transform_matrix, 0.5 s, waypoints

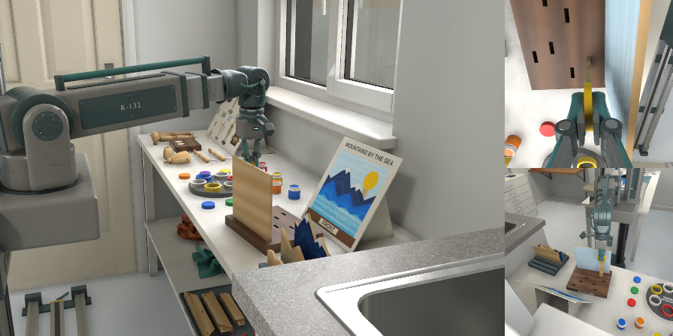R 558 150 172, 0 0 -100, -99 -14 0, 5. Camera 101 -1089 562, 33 90 -28, 94 -35 0
matrix: 0.145 -0.989 0.000 0.558 -0.989 -0.145 -0.003 0.150 0.003 0.001 -1.000 0.172; gripper: 0.005

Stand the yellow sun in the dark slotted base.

matrix: 0.144 -0.990 0.000 0.558 -0.990 -0.144 -0.003 0.150 0.003 0.000 -1.000 0.163; gripper: 0.000
